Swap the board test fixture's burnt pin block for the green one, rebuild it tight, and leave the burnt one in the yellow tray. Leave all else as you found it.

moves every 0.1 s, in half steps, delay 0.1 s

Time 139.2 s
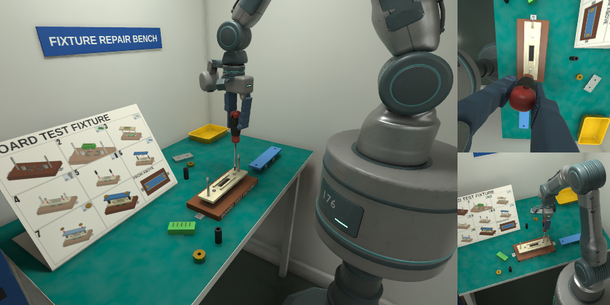C525 R504571440500600499446500584031e560435412

R507498500500564500500
R503498499500534500500
R503496499
R502496499500502500500
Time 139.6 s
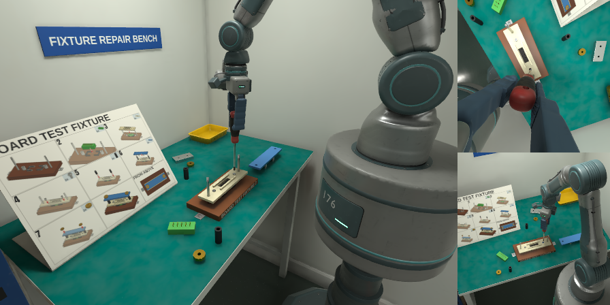C525 R504571440500600500474500597031e560435412

hold
R502498499
R502504499500502500500
R502512499
R502516499
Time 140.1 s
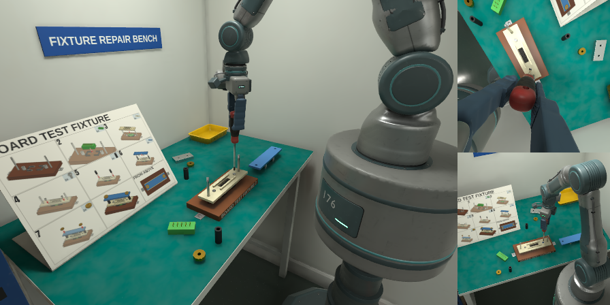C525 R504572440500600500475500597031e559435412

R500514498500496500500
R497508495500478500500
R493502494500454500500
R492500493499424502500
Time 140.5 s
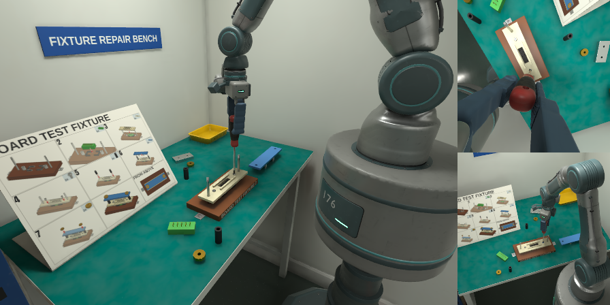C525 R503574440501600500465501594031e557437413

R491500490499400502500
R494500487501388503500
R495500485500386503500
R499500484498388501500
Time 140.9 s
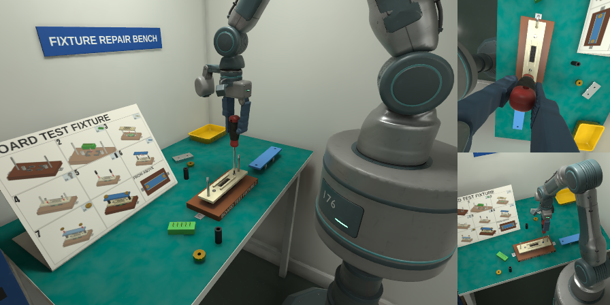C525 R501574438501600500412500548031e556437412

R502502484498388501500
R507500484498386500500
R510500484498386500500
R511502486498388500500
